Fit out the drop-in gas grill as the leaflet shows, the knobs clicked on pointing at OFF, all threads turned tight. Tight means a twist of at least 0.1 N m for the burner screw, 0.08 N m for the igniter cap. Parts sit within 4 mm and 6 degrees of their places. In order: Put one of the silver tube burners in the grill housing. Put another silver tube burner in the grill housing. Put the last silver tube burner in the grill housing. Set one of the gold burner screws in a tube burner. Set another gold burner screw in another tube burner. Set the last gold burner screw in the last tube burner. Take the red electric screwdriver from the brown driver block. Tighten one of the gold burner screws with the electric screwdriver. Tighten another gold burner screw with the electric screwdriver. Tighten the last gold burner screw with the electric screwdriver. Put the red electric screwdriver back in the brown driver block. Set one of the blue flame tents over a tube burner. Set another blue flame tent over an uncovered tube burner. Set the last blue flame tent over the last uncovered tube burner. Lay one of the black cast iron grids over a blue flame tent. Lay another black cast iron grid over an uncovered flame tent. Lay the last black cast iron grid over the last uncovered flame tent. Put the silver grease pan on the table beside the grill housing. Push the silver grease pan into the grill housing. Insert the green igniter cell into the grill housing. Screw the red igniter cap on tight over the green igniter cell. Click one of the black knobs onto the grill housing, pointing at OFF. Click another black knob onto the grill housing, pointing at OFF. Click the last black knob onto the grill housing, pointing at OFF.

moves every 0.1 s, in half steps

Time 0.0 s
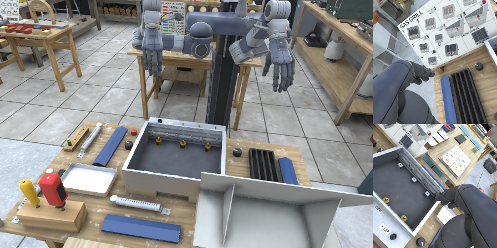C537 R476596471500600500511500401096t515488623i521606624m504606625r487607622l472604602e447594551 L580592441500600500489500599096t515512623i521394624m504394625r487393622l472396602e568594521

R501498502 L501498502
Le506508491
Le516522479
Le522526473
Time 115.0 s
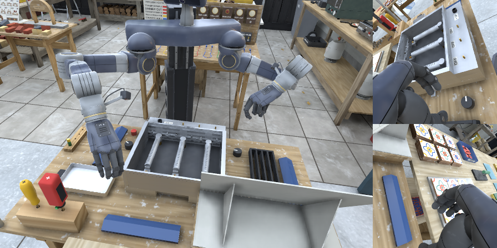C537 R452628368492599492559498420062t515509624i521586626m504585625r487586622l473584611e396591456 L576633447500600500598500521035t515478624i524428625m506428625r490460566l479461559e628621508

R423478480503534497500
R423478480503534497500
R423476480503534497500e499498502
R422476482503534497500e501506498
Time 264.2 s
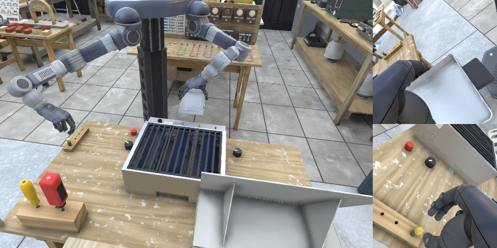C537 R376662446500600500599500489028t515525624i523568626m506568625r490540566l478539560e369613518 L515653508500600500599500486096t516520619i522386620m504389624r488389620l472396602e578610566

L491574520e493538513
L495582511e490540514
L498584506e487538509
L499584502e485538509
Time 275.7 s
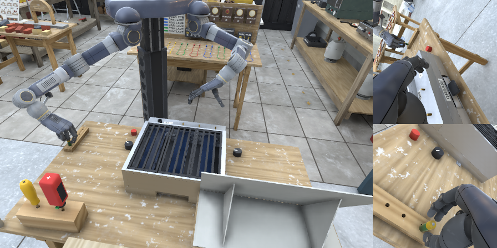C537 R375674446500600500599500489023t515527625i524564626m506565625r490540566l478539560e372617516 L530649486495594466599500486096t515531612i521376612m504375614r488375609l471380589e581607568

Rt500506500i500494500m500495500
Rt500506500i500494500m500495500
Rt500505500i500494500m500495500
Rt500505500i500493500m500495500
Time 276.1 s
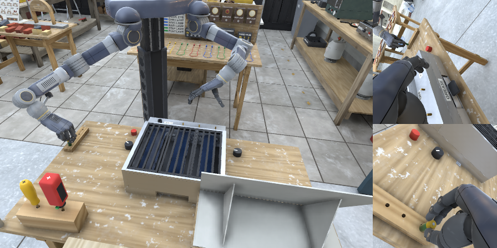C537 R375674446500600500599500489010t515534625i524558626m506559625r490540566l478539560e372617516 L530649486495594466599500486096t515531612i521376612m504375614r488375609l471380589e581607568

Rt500501500i500498500m500495500
Ri500499499m500494500
Rt501507498i499496498m500498499r500500499
Rt501512496i499494498m500498498r500500497l501501498
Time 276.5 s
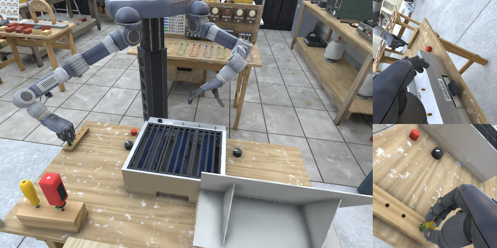C537 R375674446500600500599500489008t515533625i524556626m507556626r490540566l478539560e372617516 L530649486495594466599500486096t515531612i521376612m504375614r488375609l471380589e581607568

Rt501511497
Rr500500497l501500497
Rt501508498r500500497l500500498
Rm499496498r500500497l500500498
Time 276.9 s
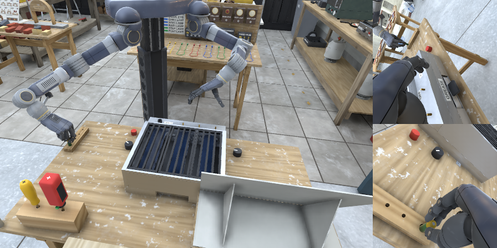C537 R375674446500600500599500489006t514535625i524555626m507557626r490540562l479539557e372617516 L530649486495594466599500486096t515531612i521376612m504375614r488375609l471380589e581607568

Rr500500497l500500498
hold
R501492502t502509497r500501497l500501498
R501460502498502499500l500501498
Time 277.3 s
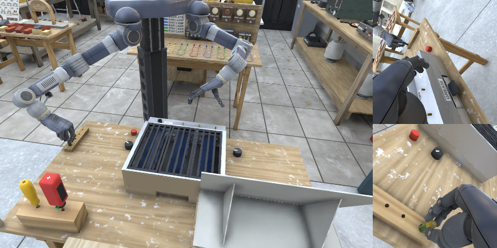C537 R375673446500600500599500489006t515535624i524555626m506556625r490541559l478540554e372617516 L530649485495594466599500486096t515531612i521376612m504375614r488375609l471380589e581607568

R499424504498508499500i498494498e480476513
R499404504499514498500r500501498l500501498e476468521
R503400505497520495500
R511400507497524495500t502510498i499493498
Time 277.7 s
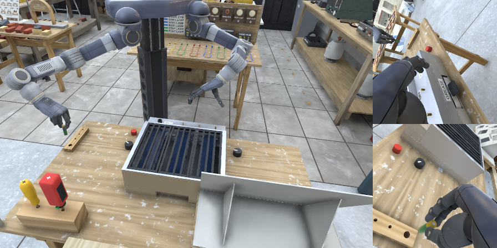C537 R376652446502600498597498476006t515535624i524556626m506556625r490542557l478541552e367612521 L530649486495594466599500486096t515531612i521376612m504375614r488375609l471380589e581608568

R523404508497528497500t502510497r499501499
R548422515495530497500e484504543
R571444521495530495500i498493497m500496498e489516549
R588470525495526495500t502511497l500500499e502538540
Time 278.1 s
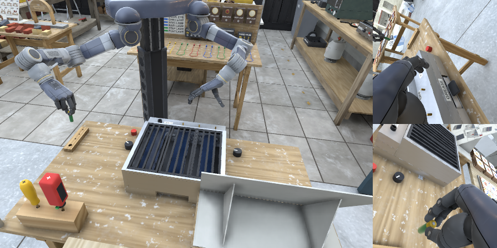C537 R385638448503600494591495458005t515536624i525555626m506556625r490542556l478541552e364612531 L530649486495594466599500486096t515531612i521376612m504375614r488375609l471380589e581607568

R596488527495524497500i498493497e523570523
R599496526497524497500e542588507
R599498526497524497500e555588496
R601498527495522497500e563584490
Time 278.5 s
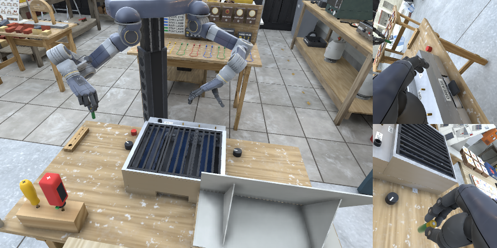C537 R410637454504599490580491441005t515536625i525555626m506556625r490542556l478541551e372630534 L530649485495594466599500486096t515531612i521376612m504375614r488375609l471380589e581607568

R598498528495522497500e571578483
R598498528497522497500e564562484
R598498528496524499500e549540488
R598498528496524499500e536526489
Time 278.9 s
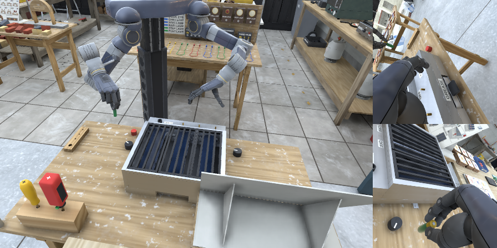C537 R431636460503599486568488427005t515536625i525555626m506556625r490542556l478541551e385644531 L530649486495594466599500486096t515531612i521376612m504375614r488375609l471380589e581607568

R598498528494522498500e532518482
R599498526494522498500e530512471
R599498526496522499500e524498457
R599498526496522499500e526488443
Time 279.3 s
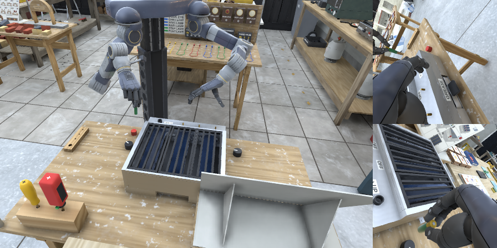C537 R451636464501598482556485419005t515536625i525555626m506556625r490542556l478541551e392646525 L530649486495594466599500486096t515531612i521376612m504375614r488375609l471380589e581607568

R599500526494524500500e540486428
R596504527494526500500e558488422
R590512526494524498500e568490431
R566538517496516499500e547508479
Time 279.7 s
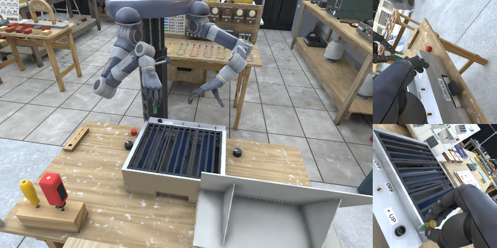C537 R474639470497598478539481410005t515536625i525555626m506556625r490542556l478541551e403644510 L530649486495594466599500486096t515531612i521376612m504375614r488375609l471380589e581608568

R535558509e518526525
R513540507e503520528
R501514504e501506513
R499500502500500500500
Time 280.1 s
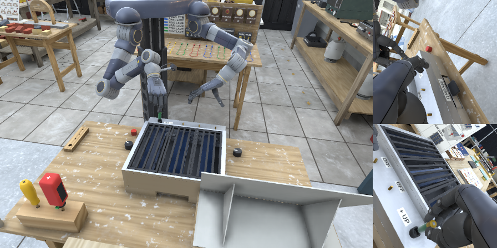C537 R476646471497598478538481409005t515536625i525555626m506556625r490542556l478541551e405647514 L530649486495594466599500486096t515531612i521376612m504375614r488375609l471380589e581608568

hold
hold
R500502500502500501500
R500504500506500500500
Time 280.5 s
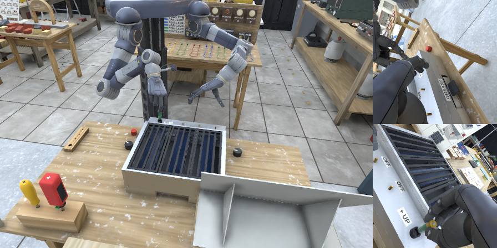C537 R477647470496598479538482409005t515536625i525555626m506556625r490542556l478541551e405647514 L530649486495594466599500486096t515531612i521376612m504375614r488375609l471380589e581608568

R501504498508500500500
R501504498508502502500
R500506500
R499506502
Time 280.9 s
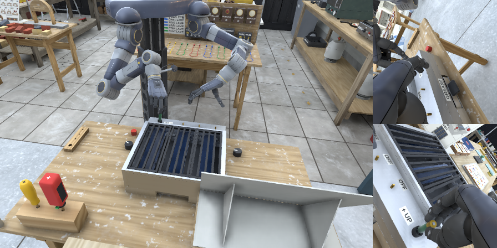C537 R477648470496599484537487408005t515536625i525555626m506556625r490542556l478541551e406647512 L530649486495594466599500486096t515531612i521376612m504375614r488375609l471380589e581608568

R500504506
R500502508502500501500
R499500502511500499500
R498502493518500496500i497492497r500501500
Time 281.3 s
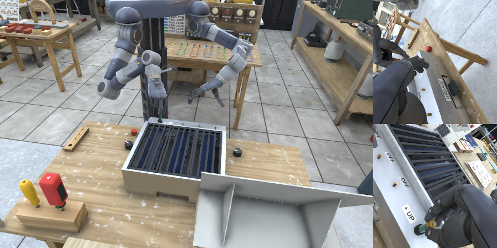C537 R477649471496599488537490408005t515536625i525555626m506556625r490542556l478541551e407647512 L530649486495594466599500486096t515531612i521376612m504375614r488375609l471380589e581608568

R497504489519500497500
R499502489517500498500
R499498496509500498500
R499498502502500499500
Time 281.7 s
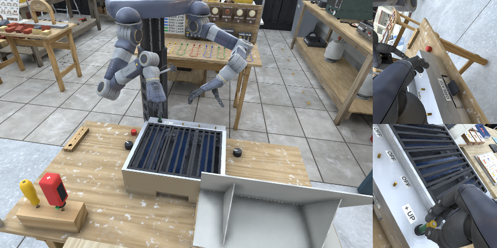C537 R477650469498600499537500407005t515536625i524555626m506556625r490543556l478541551e408646510 L530649486495594466599500486096t515531612i521376612m504375614r488375609l471380589e581608568

hold
R499498502
R500500500500500500500
R499504496509500498500
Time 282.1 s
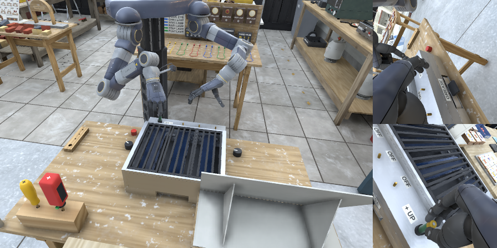C537 R477650469498600501537501407005t515535625i524555626m506556625r490543556l478541551e408646510 L530649486495594466599500486096t515531612i521376612m504375614r488375609l471380589e581608568

R498510493513500497500
R499518498509500498500
R499524502m500497499
R499526502
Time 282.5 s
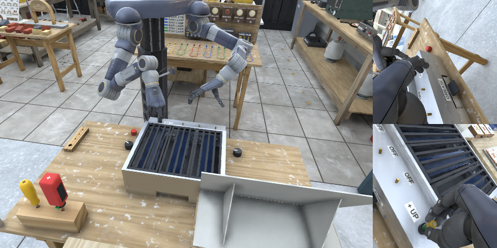C537 R476654468499600507537507407005t515535625i524555626m506556625r490543556l478541551e408647511 L530649486495594466599500486096t515531612i521376612m504375614r488375609l471380589e581608568

R499524502e493508517
R499516502
hold
hold
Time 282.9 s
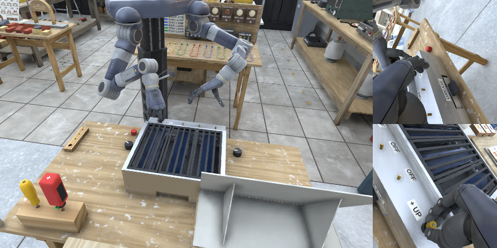C537 R476657468499600506537506407006t514534625i523554626m506555625r490543556l478541551e407648514 L530649486495594466599500486096t515531612i521376612m504375614r488375609l471380589e581607568

Rt501510497i499495498m500499499
Rt500503499i500499500m500499500
Rt500499500i500501500m500501500
Rt500498500i500503500m500503500
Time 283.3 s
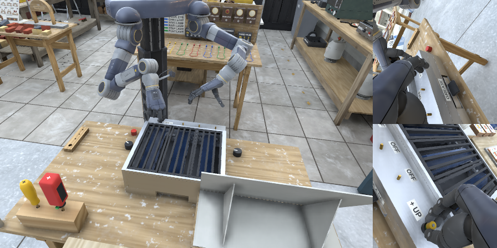C537 R476657468499600506537506407008t514532625i524555626m506555624r490543556l478541551e407648514 L530649486495594466599500486096t515531612i521376612m504375614r488375609l471380589e581608568

Rt501498500i500504500m500505501
Rt501497500i500505500m500506501
Rt501492499i500511500m500512501r500498503l501499504
Rt501493499m500508500r500499503l500499503
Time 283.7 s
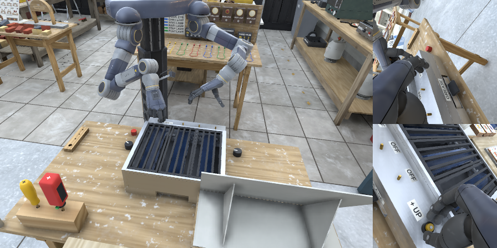C537 R476657468499600506537506407021t515527625i523563626m506561624r490542558l478541552e407648514 L530649486495594466599500486096t515531612i521376612m504375614r488375609l471380589e581608568

Rt500497499m500509501r500498507l501498506
Rt500501500i500502500m501508502r500500504l500499503
Rm501509502r500500504
Rr500500502l500500502
R499498498m500509502r500500502
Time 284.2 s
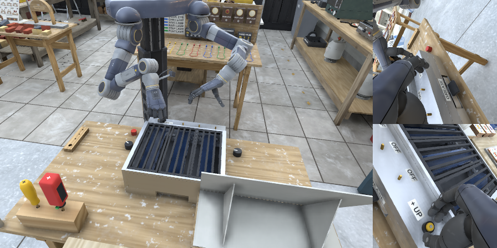C537 R476657468499600506537506407025t515526625i524567626m507564624r490541563l478539557e407648514 L530649486495594466599500486096t515531612i521376612m504375614r488375609l471380589e581607568

R499486498m500510502
R499470498r500499501l501500502
R499456498m500508502r500499501
R499450502m500499500
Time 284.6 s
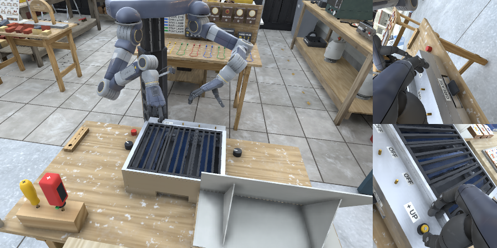C537 R476651468499600506537506407030t515526625i523567626m507574626r490541565l479539559e408645510 L530649485495594466599500486096t515531612i521376612m504375614r488375609l471380589e581608568

R501466504m500495499r500500501
Rm500494499
hold
hold
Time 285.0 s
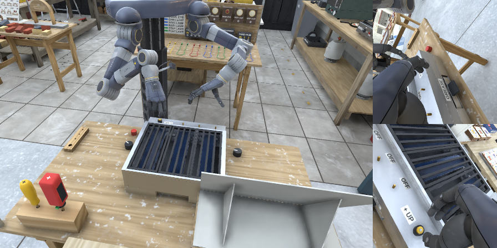C537 R476647468499600506537506407027t515526625i524567626m507568625r490541566l479539560e408643506 L530649486495594466599500486096t515531612i521376612m504375614r488375609l471380589e581607568

Rm500499500
hold
hold
R498500501
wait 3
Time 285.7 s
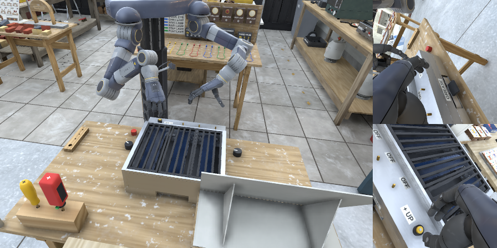C537 R476648468499600506537506407026t515526625i523567626m507567625r490541566l479539560e408643507 L530649486495594466599500486096t515531612i521376612m504375614r488375609l471380589e581607568

R499486504500484500500t500492500i500508500m500508500
R497476503500468500500
R493476502498464499500
R491482504498464499500e478488498
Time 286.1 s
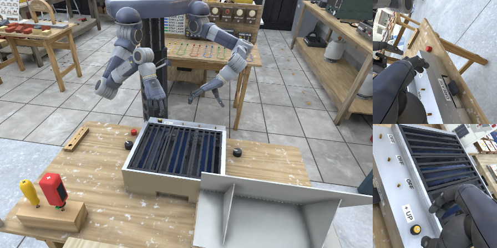C537 R476644468498600506551506414040t515520625i524574626m507574625r490541566l479539560e406642506 L530649486495594466599500486096t515531612i521376612m504375614r488375609l471380589e581607568

R486490505498464499500
R481498508500464500500
R479504509500464500500
R475506508501464498500
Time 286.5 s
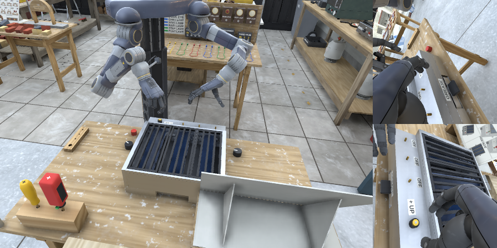C537 R472643469496600504575505434042t515518625i524575626m507575625r490541566l479539560e401641509 L530649486495594466599500486096t515531612i521376612m504375614r488375609l471380589e581608568

R473508507501464498500
R473510509498464499500
R473512509498464499500
R473512507500464500500
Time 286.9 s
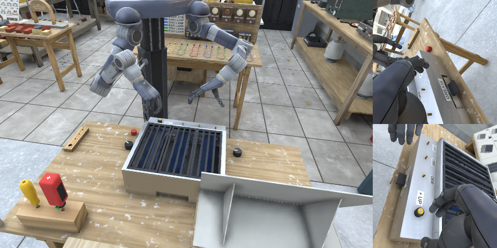C537 R466645470496600503589504454042t515518625i524575626m507575625r490541566l479539560e397643514 L530649486495594466599500486096t515531612i521376612m504375614r488375609l471380589e581608568

R473510507500464500500e483494510
R473510509500462500500
R473510509500464500500
R473510507501464498500
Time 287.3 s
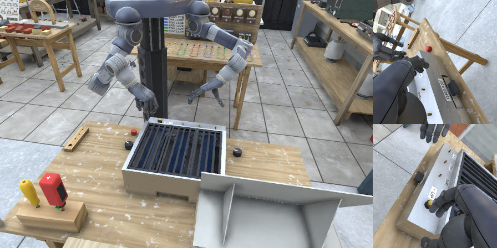C537 R460648471496600501599504484042t515518625i524575626m507575625r490541566l479539560e394642516 L530649486495594466599500486096t515531612i521376612m504375614r488375609l471380589e581607568

R473510507501464498500
R473510507498464499500e478484498
R473510509498464499500e468472496
R473510509500464500500e467468493
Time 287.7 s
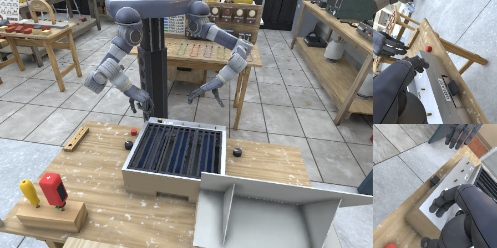C537 R454651473497600500599503512042t515518625i524575626m507575625r490541566l479539560e389639517 L530649486495594466599500486096t515531612i521376612m504375614r488375609l471380589e581608568

R475510510500464500500e465462491
R475512508500464500500e466458489
R478512506501464498500e474462489
R478514506501464498500e479462486
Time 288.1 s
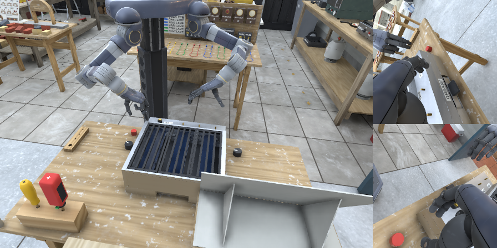C537 R448654474498600499592502540042t515518625i524575626m507575625r490541566l479539560e382631515 L530649486495594466599500486096t515531612i521376612m504375614r488375609l471380589e581608568

R480516507500464500500e484464483
R484516506500464500500e489464480
R486518507501464498500e493464480
R488520505500464500500e494464478
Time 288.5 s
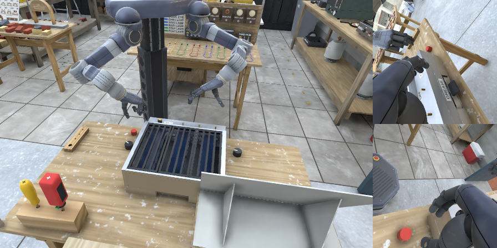C537 R445657475499600499579502561042t515518625i524575626m507575625r490541566l479539560e379623512 L530649486495594466599500486096t515531612i521376612m504375614r488375609l471380589e581607568

R490520506500464500500e498466475
R493522504502464501500e503466472
R495524503502464501500e510474472
R497526503501464498500e512476472
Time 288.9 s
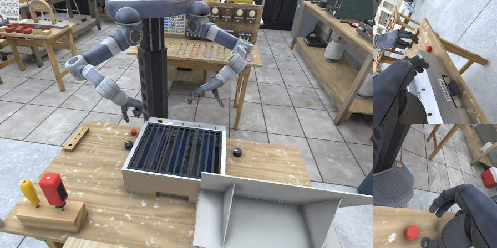C537 R442663475499600500557501582042t515518625i524575626m507575625r490541566l479539560e379616506 L530649486495594466599500486096t515531612i521376612m504375614r488375609l471380589e581607568

R499526504501464498500e514474471
R499524504500466500500e517484474
R499514504500480500500
R499504502
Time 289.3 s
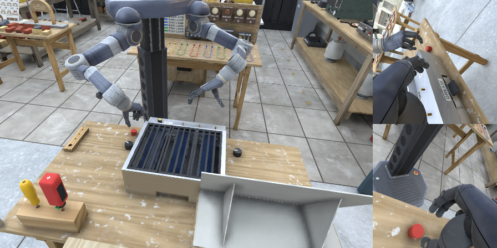C537 R442668475500600500536500593042t515518625i524575626m507575625r490541566l479539560e382613502 L530649485495594466599500486096t515531612i521376612m504375614r488375609l471380589e581608568

hold
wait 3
R501498502
R503496503
hold
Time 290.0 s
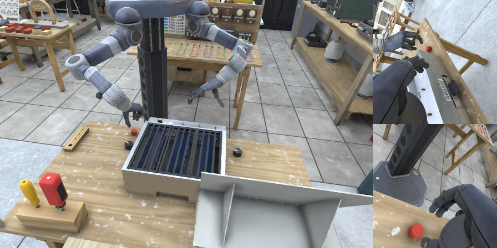C537 R442668475500600500537500593042t515518625i524575626m507575625r490541566l479539560e382613501 L530649486495594466599500486096t515531612i521376612m504375614r488375609l471380589e581608568

hold
hold
R499536502
R500572500
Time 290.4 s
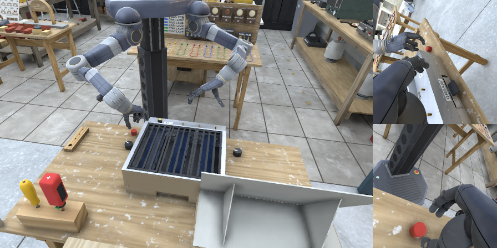C537 R442674475500600500537500593042t515518625i524575626m507575625r490541566l479539560e383614502 L530649486495594466599500486096t515531612i521376612m504375614r488375609l471380589e581607568

R499570502e515526500
R499550502
R499526502
hold
